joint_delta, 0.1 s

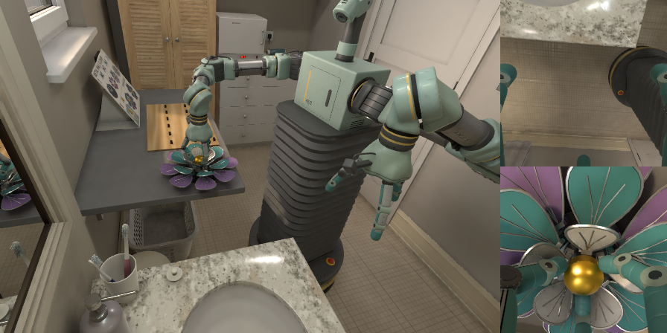R joints 85 24 -90 88 -129 107 56, 537 -97 74, 0 0 -100, -90 44 0, 41, tips 0 -28 146, 24 12 146, -27 14 146. L joints 114 79 -87 104 -141 151 -101, 373 478 275, 0 0 -100, 40 -91 0, 142, tips 0 82 147, 71 -41 147, -71 -41 147. Torso joints 349. Base. Camera 818 707 645, -44 -69 -58, -87 48 9

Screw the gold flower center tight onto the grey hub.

R500499494498503493463498t500500500i499500499m503500499 B500500500
